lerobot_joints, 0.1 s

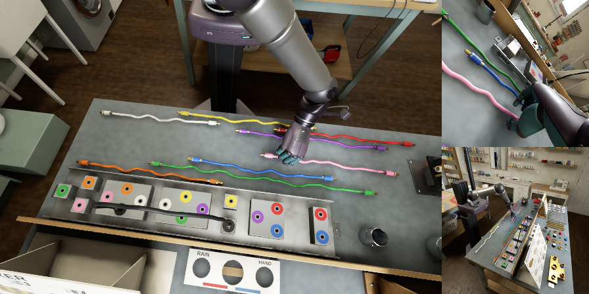R joints -9 69 46 103 69 -68 -63, 470 261 887, -1 -21 -98, 100 -4 0, 16, tips 15 25 124, 15 69 125, 6 44 74, -10 40 66, -21 39 60. Torso joints 802. Base. Camera 747 74 1506, -41 -4 -91, -12 99 1
{"j1.pos": -8.9, "j2.pos": 68.6, "j3.pos": 45.6, "j4.pos": 103.4, "j5.pos": 68.8, "j6.pos": -67.7, "j7.pos": -62.7, "grip.pos": 17, "thumb_x.pos": 14.9, "thumb_y.pos": 25.2, "thumb_z.pos": 124.2, "index_x.pos": 14.8, "index_y.pos": 69.1, "index_z.pos": 125.3, "middle_x.pos": 6.4, "middle_y.pos": 43.7, "middle_z.pos": 73.8, "ring_x.pos": -9.8, "ring_y.pos": 40.1, "ring_z.pos": 66.1, "little_x.pos": -21.4, "little_y.pos": 39.4, "little_z.pos": 59.8, "t1.pos": 801.9, "forward.pos": 0.0, "left.pos": 0.0, "turn_left.pos": 0.0}

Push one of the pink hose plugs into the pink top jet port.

{"j1.pos": -10.3, "j2.pos": 65.5, "j3.pos": 46.2, "j4.pos": 102.7, "j5.pos": 75.0, "j6.pos": -71.5, "j7.pos": -69.7, "grip.pos": 17, "thumb_x.pos": 14.8, "thumb_y.pos": 24.8, "thumb_z.pos": 124.3, "index_x.pos": 14.3, "index_y.pos": 69.0, "index_z.pos": 125.3, "middle_x.pos": 6.3, "middle_y.pos": 43.7, "middle_z.pos": 73.9, "ring_x.pos": -9.9, "ring_y.pos": 40.1, "ring_z.pos": 65.7, "little_x.pos": -21.2, "little_y.pos": 39.4, "little_z.pos": 59.9, "t1.pos": 801.8, "forward.pos": 0.1, "left.pos": 0.0, "turn_left.pos": 0.0}
